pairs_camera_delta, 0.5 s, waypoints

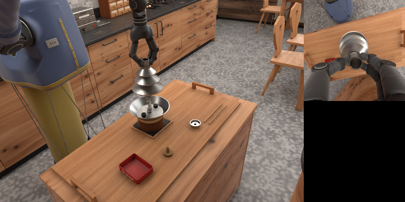R -34 -190 1122, 9 83 55, 83 -36 41, 26, tips 0 -24 176, 15 24 178, -15 25 178. Base. Camera 863, -8 -83 -55

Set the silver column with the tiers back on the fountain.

position x=+5 y=+57 z=+39 rotation rx=-0.1 ry=+0.1 rz=+0.0 grip=-14 thumb thumb_x=+0 thumb_y=+22 thumb_z=-10 index index_x=+0 index_y=-19 index_z=-7 middle middle_x=+0 middle_y=-18 middle_z=-6 | base forward=+0 left=+0 turn_left=+0.0
